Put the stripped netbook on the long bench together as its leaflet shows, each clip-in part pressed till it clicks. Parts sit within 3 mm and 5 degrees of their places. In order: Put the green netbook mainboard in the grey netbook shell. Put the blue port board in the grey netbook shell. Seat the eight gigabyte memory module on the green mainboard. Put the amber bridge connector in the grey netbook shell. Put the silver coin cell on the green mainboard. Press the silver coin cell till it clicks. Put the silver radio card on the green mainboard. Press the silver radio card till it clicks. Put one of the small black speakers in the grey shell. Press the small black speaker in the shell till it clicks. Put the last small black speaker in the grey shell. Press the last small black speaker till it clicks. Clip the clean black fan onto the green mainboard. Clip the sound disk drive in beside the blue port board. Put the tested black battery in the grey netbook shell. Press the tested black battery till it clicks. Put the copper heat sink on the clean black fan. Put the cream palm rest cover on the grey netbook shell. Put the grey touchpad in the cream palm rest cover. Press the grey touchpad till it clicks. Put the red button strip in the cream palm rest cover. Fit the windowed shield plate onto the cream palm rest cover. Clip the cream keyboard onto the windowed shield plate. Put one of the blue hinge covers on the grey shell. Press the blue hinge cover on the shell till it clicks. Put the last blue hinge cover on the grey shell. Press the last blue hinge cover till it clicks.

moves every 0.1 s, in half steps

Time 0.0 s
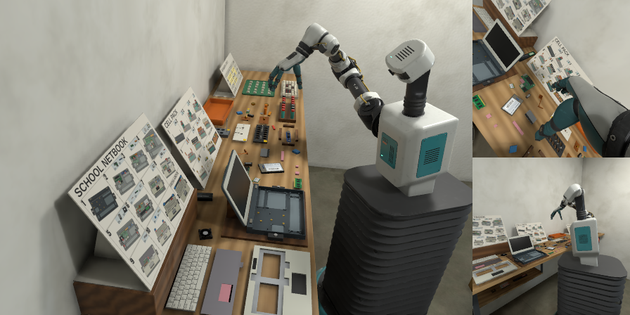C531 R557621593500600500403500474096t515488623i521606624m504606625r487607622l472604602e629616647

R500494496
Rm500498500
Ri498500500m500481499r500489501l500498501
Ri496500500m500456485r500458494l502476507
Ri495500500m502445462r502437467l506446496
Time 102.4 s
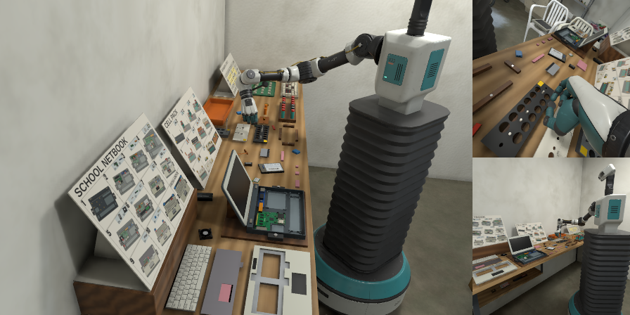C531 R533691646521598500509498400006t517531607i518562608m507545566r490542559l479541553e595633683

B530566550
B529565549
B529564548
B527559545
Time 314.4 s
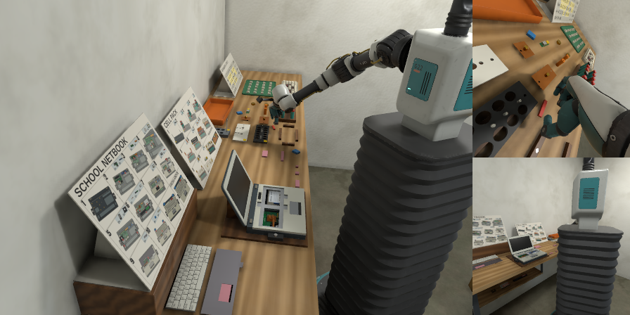C531 R559699679510599501488500599030t516516607i516578608m506544574r490540566l478539560e623609625

R502546495499500498500
R500540496
R502524495
hold
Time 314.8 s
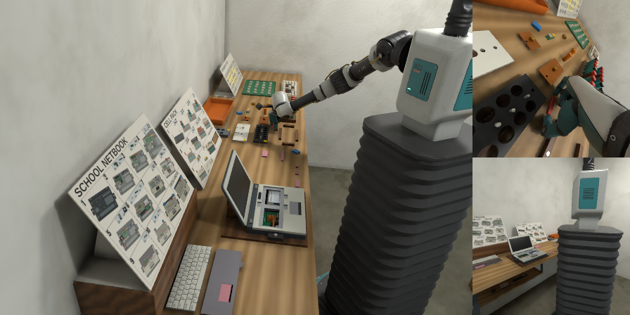C531 R559707679511599501488501599030t516516607i516578608m506544574r490540566l478539560e621620618

hold
hold
hold
hold
R503494497
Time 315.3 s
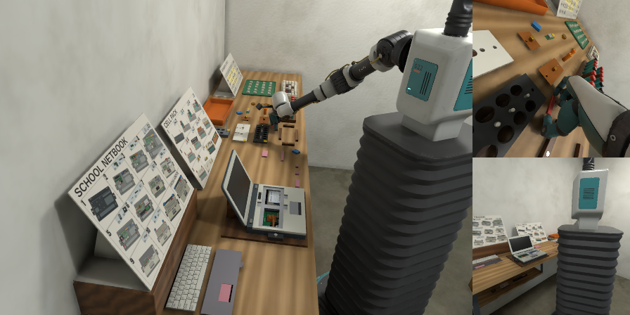C531 R559706679511599501488500599030t516516607i516578608m506544574r490540566l478539560e621620618

hold
hold
R500494496
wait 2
R499494498t500505499i500495500
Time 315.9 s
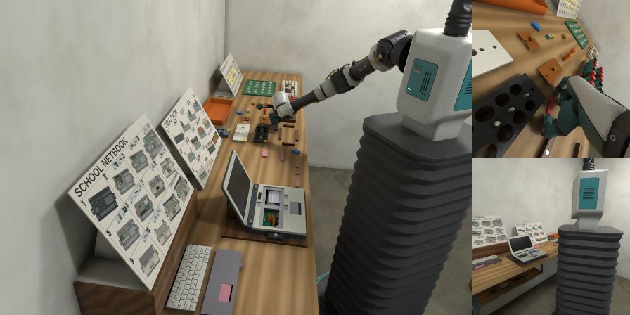C531 R559706679511599501488500599030t516516607i516578608m506544574r490540566l478539560e621619618

R499494498501500502500
R499494496t501505500i501495500
Rt501503500i501496500
Rt500499500i500499499
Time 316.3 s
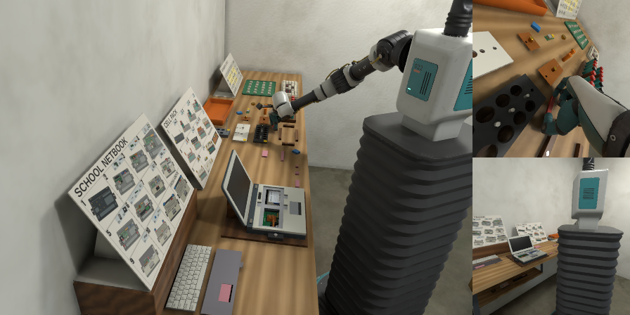C531 R559706679510599501488500599024t517520607i517574608m506544574r490540566l478539560e622619618

Rt500502499i500496498m500500499r500500499l501501499
Rt500505499i501494498m500500497r500500497l501500497
Rt500506499l501501497
Rt500507498i501493498m500500497r500500497
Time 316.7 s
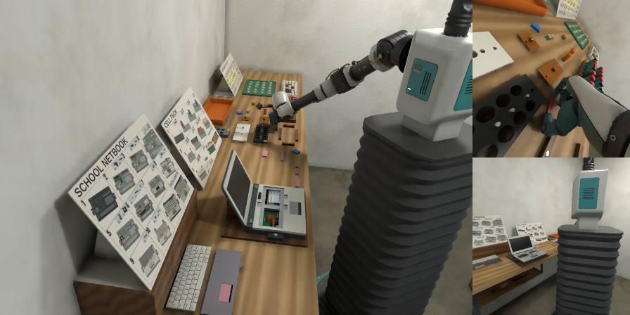C531 R559706679510599501488500599024t516519607i517573608m506544571r490540563l479540557e622619618

R501484497m500500497r500500497l501501498
R499464498m500500497l500500498
R499442498m500500497r500500497l500500498
R502428495501498497500
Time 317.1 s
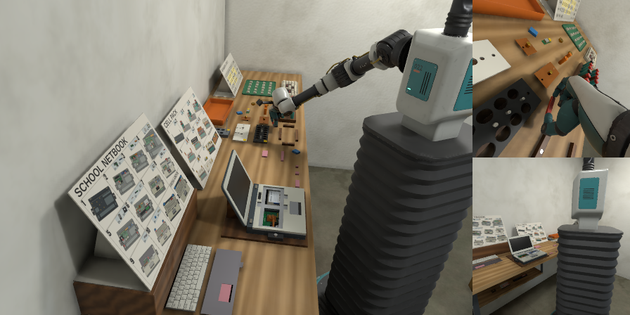C531 R559700679510599502488500599024t516519607i517573608m506544568r490540560l479540554e623613623

R502426489500494494500i501493498m500500497r500501497l500501498
R502458461497480482500
R501498429494462468500m500500497r500501498l500501498
R499524404494450460500
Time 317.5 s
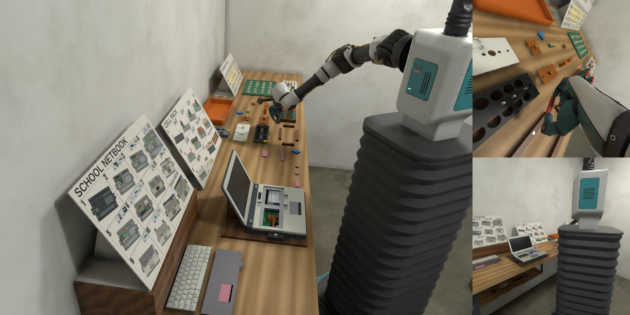C531 R560695671523597503472504596024t516520607i517573608m506544564r490541557l478541552e622600629

R493526396493444458500
R486518394493442458500m500501499r500501499l500501499
R481512392493440458500
R474502390494440462500
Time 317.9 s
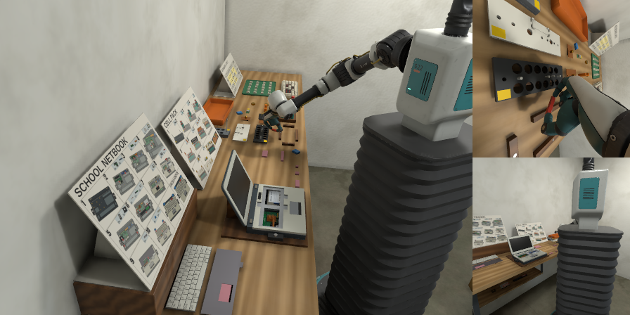C531 R558698652546588512442520579024t516520607i517573608m506545563r490542556l478542551e624612623

R471494389495438463500r500501499
R467484388495438463500
R464480387493436464500
R468486390491438469500
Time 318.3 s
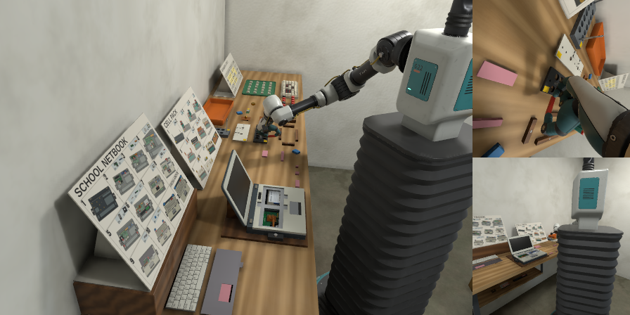C531 R552696632556577530422538550024t516520607i517573608m506545563r490543556l478542551e622625614

R475494392485436471500
R481502392482436475500
R484504395478436476500
R487504396480436480500
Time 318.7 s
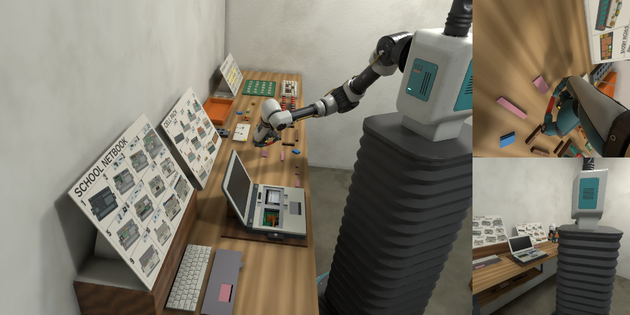C531 R548696615554573543417553515024t516520607i517573608m506545563r490543556l478542551e621635603

R488502398479434482500
R486498399480432486500
R485494397479432489500
R481490398482432492500
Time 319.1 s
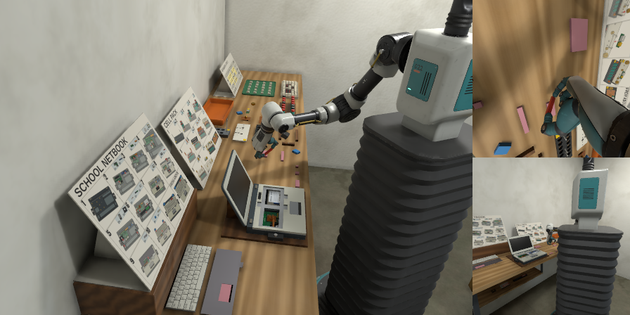C531 R545696594537575555427560467024t516520607i517573608m506545563r490543556l478542551e620641594

R482486400483432494500
R480482401484430497500
R480478401483430500500
R478474401484430504500
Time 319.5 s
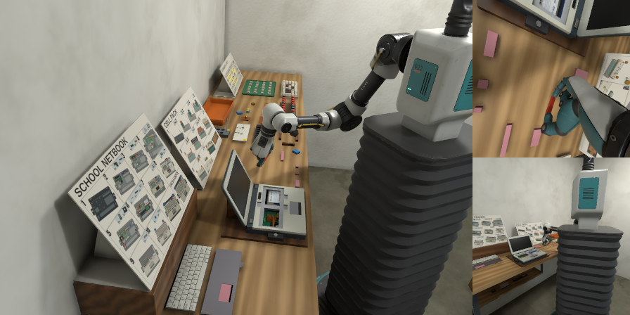C531 R540693575512581558451556433024t516520607i517573608m506545563r490543556l478542551e620646584

R476468402486430507500
R477464404487432511500
R476460402488432513500
R476458400488432515500
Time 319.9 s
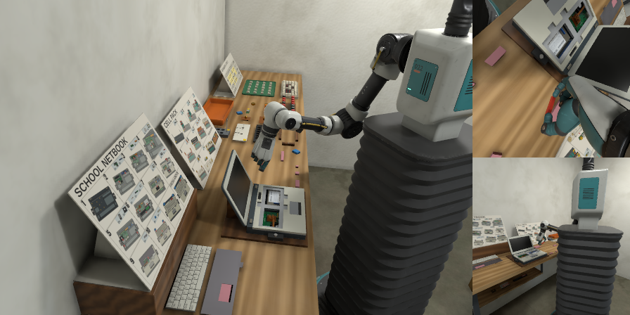C531 R534687557481585550483547414024t516520607i517573608m506545563r490543556l478542551e619649574

R474454396487434518500
R471460389478448517500
R469472383468466512500
R472496385456494497500
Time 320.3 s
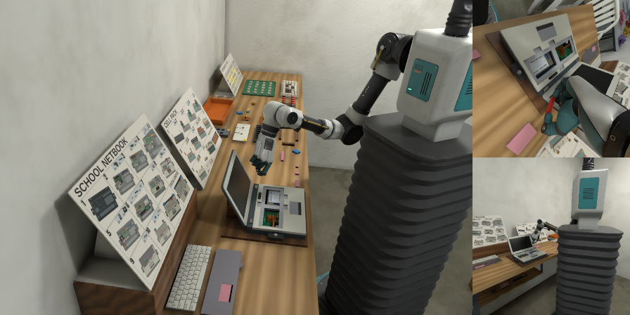C531 R528681535461588528507533406024t516520607i517573608m506545563r490543556l478542551e616650563

R478516391451516482500
R495534406452532469500
R512546419459534460500
R521552443472528466500
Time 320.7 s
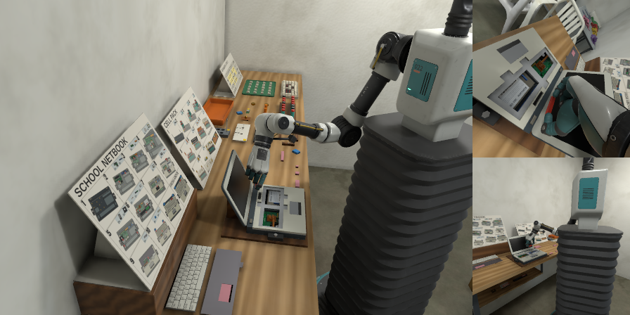C531 R528688517483598506493505400024t516520607i517573608m506545563r490543556l478542551e611649556

R519550465483518477500
R514534486491508488500
R507516497
hold
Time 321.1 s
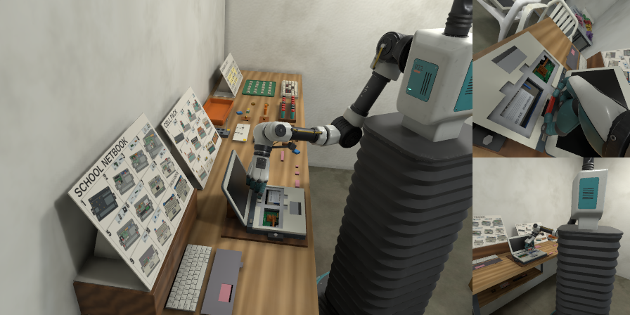C531 R530695514491600501487500401024t516520607i517573608m506545563r490543556l478542551e611649555

R502498499
hold
hold
hold
R502498499
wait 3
R503502501500500494500
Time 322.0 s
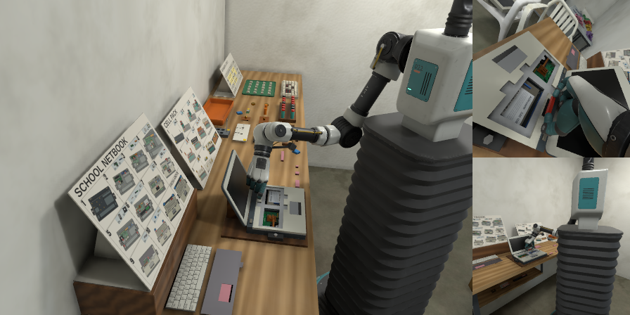C531 R530695514491600501487500401024t516520607i517573608m506545563r490543556l478542551e611649555

R503506503498502488500
R501504504498502490500
hold
hold
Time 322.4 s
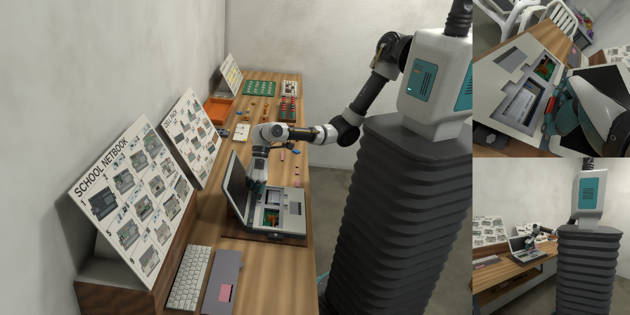C531 R530696515496600500487500401024t516520607i517573608m506545563r490543556l478542551e609649556

hold
R504498499
R504502499
R504504499
R503506497
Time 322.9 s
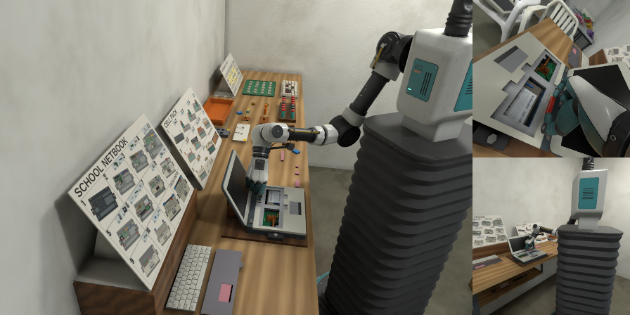C531 R531697515496600500487500401024t516520607i517573608m506545563r490543556l478542551e610649556

R503506497
R501506497
R502504499
R502496499
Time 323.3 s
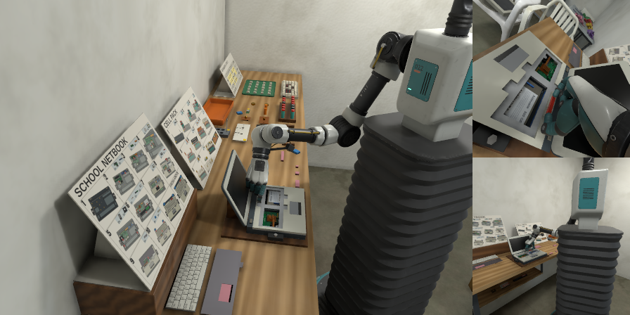C531 R531698515496600500486500401024t516520607i517573608m506545563r490543556l478542551e610649555

hold
hold
R501498497
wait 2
R504504499501500508500
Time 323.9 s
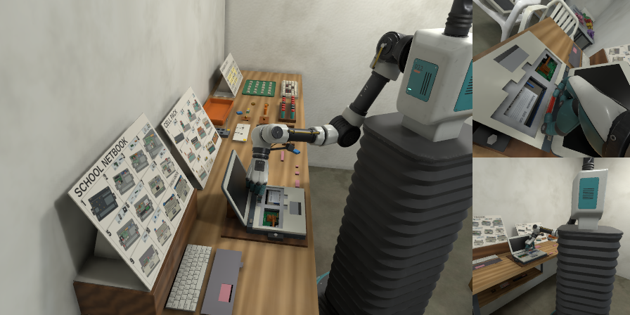C531 R531698515496600500486500401024t516520607i517573608m506545563r490543556l478542551e610649555

R504510499501500515500
R504518499
R504524499
R504528499
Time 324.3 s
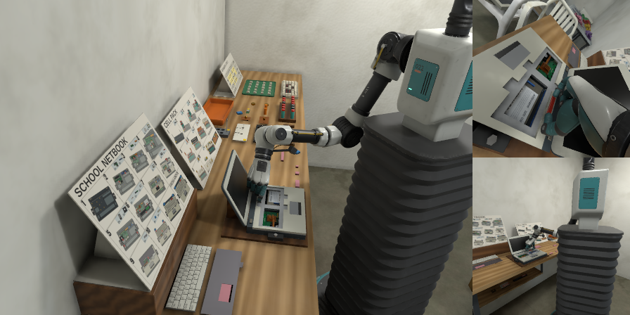C531 R530698515489599501486499401025t516519606i517574606m506545563r490543556l478542551e612650556

R504530499
R504532499
hold
hold
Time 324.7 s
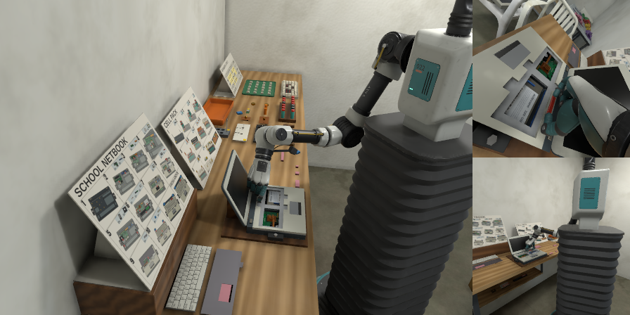C531 R530698515489599501486500401025t516519606i517574606m506545563r490543556l478542551e612650555

R504530499
R504520499
R504508499
R504498499
R504490499
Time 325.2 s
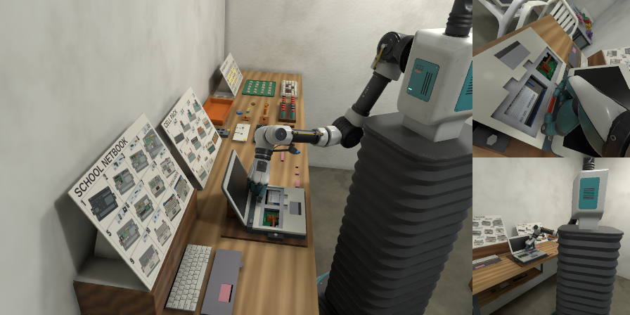C531 R530698515490599501486500401025t516519606i517573607m506545563r490543556l478542551e612650555

R504490499
hold
R504492499501500502500
hold
